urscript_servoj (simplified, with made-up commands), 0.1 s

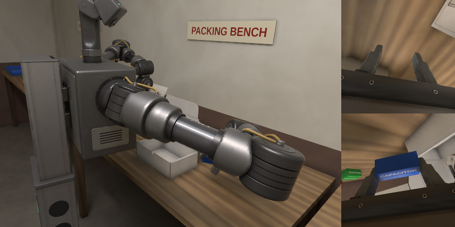R joints 69 69 -84 131 -37 -7 90, 438 -217 119, 31 67 -68, -82 54 16, 74. L joints 110 45 -117 136 -72 2 107, 387 289 122, 0 0 -100, 94 33 0, 60. Torso joints 689. Base. Camera -173 -848 583, 51 80 -32, 85 -53 4
right: servoj([1.2090, 1.2049, -1.4613, 2.2898, -0.6511, -0.1154, 1.5627])
right: rq_move(84)
left: servoj([1.9249, 0.7804, -2.0364, 2.3733, -1.2501, 0.0266, 1.8742])
left: rq_move(117)
set_torso([0.689])
set_base([0.000, 0.000, 0.0000])

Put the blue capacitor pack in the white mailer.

right: servoj([1.2443, 1.0612, -1.4720, 2.3665, -0.7397, -0.1727, 1.5683])
right: rq_move(92)
left: servoj([1.9232, 0.7816, -2.0373, 2.3709, -1.2496, 0.0250, 1.8704])
